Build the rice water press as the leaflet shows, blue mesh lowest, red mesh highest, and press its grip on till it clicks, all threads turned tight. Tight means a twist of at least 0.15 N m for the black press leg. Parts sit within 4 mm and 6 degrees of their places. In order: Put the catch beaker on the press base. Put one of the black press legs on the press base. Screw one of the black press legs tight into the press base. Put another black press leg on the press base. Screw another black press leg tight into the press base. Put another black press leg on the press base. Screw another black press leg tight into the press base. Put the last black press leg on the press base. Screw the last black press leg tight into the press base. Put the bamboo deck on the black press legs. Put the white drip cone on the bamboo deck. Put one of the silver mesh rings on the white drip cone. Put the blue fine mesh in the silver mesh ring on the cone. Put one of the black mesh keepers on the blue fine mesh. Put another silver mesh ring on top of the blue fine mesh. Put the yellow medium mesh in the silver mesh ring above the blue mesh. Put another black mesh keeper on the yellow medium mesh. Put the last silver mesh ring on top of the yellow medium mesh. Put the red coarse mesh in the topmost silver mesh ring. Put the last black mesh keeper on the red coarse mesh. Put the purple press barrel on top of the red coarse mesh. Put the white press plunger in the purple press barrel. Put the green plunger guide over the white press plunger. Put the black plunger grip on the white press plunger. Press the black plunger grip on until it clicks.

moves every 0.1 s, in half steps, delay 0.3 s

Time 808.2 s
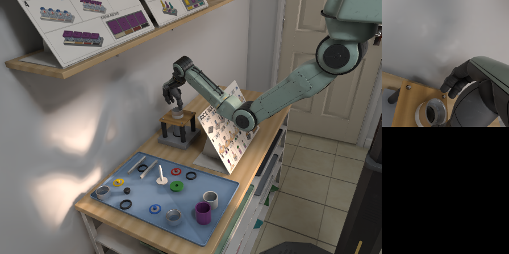C532 R473664566512599510441499581061t519516649i530596650m508596650r487548580e550645494

R486510400497500503500t500503500i500494500m500495500
R486512403497500503500t500503500
R485514401497500503500t501506499i500494499m500495499r500500499
R485516401496502501500t500501500i500499500m500499500r500501500
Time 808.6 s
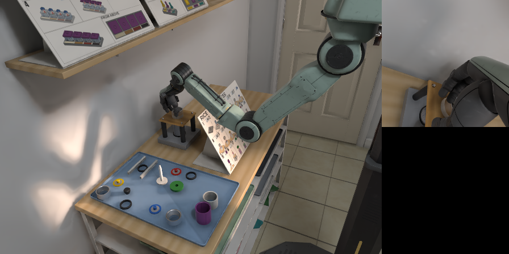C532 R470664546510599510441497580037t519528649i531585650m508585650r487548580e551651484

R485518401496502501500r500501500
R486522403497500503500t500498500r500500501
R486524403496500504500r500499500
R485524404
